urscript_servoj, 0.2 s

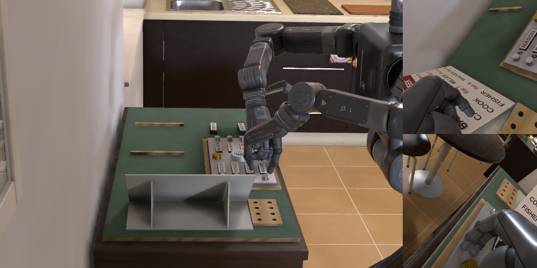R joints 84 35 -97 111 98 -49 -32, 355 -9 46, 0 0 -100, -18 98 0, 26, tips 12 24 125, 24 65 125, 6 64 125, -10 40 66, -22 39 59. L joints 114 84 -110 127 79 -54 23, 404 300 145, 0 0 -100, -91 42 0, 17, tips 15 -24 125, 16 -69 126, 6 -43 74, -10 -40 66, -22 -39 59. Torso joints 282. Base. Camera 606 1761 804, -4 -93 -37, -100 3 3
servoj([1.4735, 0.6185, -1.6849, 1.9379, 1.7121, -0.8499, -0.5558]) # right
rq_move(187) # right
set_thumb([0.012, 0.024, 0.125]) # right
set_index([0.024, 0.065, 0.125]) # right
set_middle([0.006, 0.064, 0.125]) # right
set_ring([-0.010, 0.040, 0.066]) # right
set_little([-0.022, 0.039, 0.059]) # right
servoj([1.9821, 1.4598, -1.9170, 2.2139, 1.3761, -0.9497, 0.3928]) # left
rq_move(211) # left
set_thumb([0.015, -0.024, 0.125]) # left
set_index([0.016, -0.069, 0.126]) # left
set_middle([0.006, -0.043, 0.074]) # left
set_ring([-0.010, -0.040, 0.066]) # left
set_little([-0.022, -0.039, 0.059]) # left
set_torso([0.282])
set_base([0.000, 0.000, 0.0000])

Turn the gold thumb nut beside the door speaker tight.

servoj([1.4656, 0.6604, -1.6769, 1.9481, 1.7311, -0.8609, -0.5939]) # right
rq_move(204) # right
set_thumb([0.017, 0.030, 0.124]) # right
set_index([0.024, 0.064, 0.126]) # right
set_middle([0.006, 0.064, 0.124]) # right
set_ring([-0.010, 0.040, 0.065]) # right
set_little([-0.021, 0.039, 0.059]) # right
servoj([1.9815, 1.4588, -1.9175, 2.2115, 1.3768, -0.9486, 0.3914]) # left
set_thumb([0.015, -0.025, 0.125]) # left
set_index([0.015, -0.069, 0.126]) # left
set_little([-0.021, -0.039, 0.059]) # left
set_base([0.000, 0.000, 0.0006])
